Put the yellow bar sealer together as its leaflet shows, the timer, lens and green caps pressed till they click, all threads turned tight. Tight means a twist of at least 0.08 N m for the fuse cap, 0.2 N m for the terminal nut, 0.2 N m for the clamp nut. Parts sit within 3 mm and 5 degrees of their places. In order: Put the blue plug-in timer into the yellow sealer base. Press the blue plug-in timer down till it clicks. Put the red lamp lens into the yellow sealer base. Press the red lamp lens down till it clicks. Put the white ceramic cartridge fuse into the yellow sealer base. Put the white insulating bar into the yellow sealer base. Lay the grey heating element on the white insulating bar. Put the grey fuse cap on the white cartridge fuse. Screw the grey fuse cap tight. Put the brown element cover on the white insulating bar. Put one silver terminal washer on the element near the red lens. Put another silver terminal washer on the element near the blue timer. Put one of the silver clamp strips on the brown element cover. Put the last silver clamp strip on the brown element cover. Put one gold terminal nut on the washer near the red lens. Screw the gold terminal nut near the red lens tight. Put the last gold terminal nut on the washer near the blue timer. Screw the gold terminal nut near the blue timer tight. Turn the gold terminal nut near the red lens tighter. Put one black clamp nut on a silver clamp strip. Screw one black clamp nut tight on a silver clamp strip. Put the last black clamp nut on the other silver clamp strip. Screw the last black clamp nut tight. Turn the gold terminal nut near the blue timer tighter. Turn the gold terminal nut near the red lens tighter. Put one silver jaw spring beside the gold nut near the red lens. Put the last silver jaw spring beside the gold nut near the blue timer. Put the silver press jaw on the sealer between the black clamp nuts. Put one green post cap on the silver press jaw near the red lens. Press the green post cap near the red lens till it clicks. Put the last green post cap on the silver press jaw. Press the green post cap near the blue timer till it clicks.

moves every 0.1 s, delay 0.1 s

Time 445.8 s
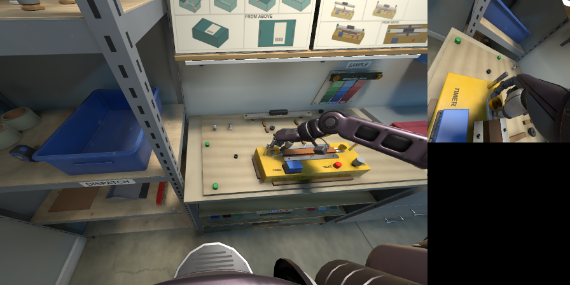C549 R563608332501600500414500552004t503529605i523553605m505537558r492534552l482535547e611549263

Rt512509497i494491497
Rt511511496i494490496
Rt510512496i495489497
hold
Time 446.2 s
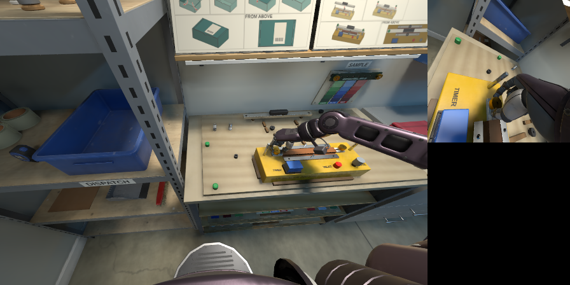C549 R563608332501600500414500552009t510525605i516556606m505537558r492534552l482535547e611549263

Rt504499500i497501500
Rt502496500i498504500
Rt500495500i499504500
Rt495497500i504503500
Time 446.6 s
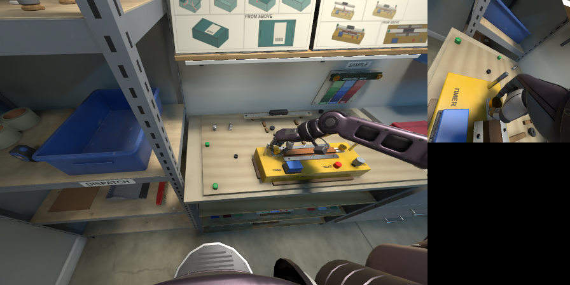C549 R563608332501600500414500552013t514523605i512559606m505537558r492534552l482535547e611549263

Rt489501500i510499500
Rt485505500i514495500
Rt487507499i512493499
Rt495509499i505492499
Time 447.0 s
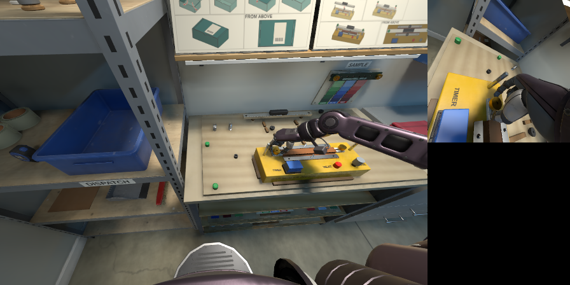C549 R563608332501600500414500552012t502523605i524558606m505537558r492534552l482535547e611549263

Rt505511499i498490498
Rt510512499i494488497
Rt511508500i494491498
hold
